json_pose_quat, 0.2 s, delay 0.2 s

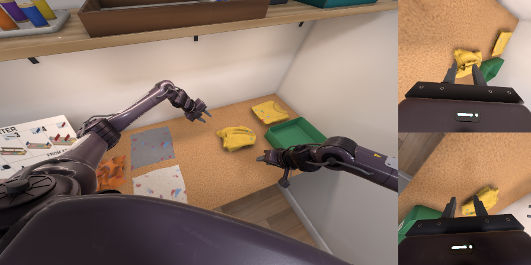R 445 -202 141, 31 25 -92, -1 97 26, 41. L 623 109 156, 29 -59 -76, 51 -57 64, 36. Base. Camera 126 21 711, 57 15 -81, 26 -97 0
{"right": {"position": [0.445, -0.202, 0.141], "rotation": [0.155, 0.018, 0.979, 0.129], "gripper": 0.041}, "left": {"position": [0.623, 0.109, 0.156], "rotation": [0.347, 0.885, 0.307, 0.044], "gripper": 0.036}, "base": [0.000, 0.000, 0.000]}

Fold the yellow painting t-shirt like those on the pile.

{"left": {"rotation": [0.346, 0.885, 0.307, 0.045]}, "base": [-0.009, 0.062, -0.113]}
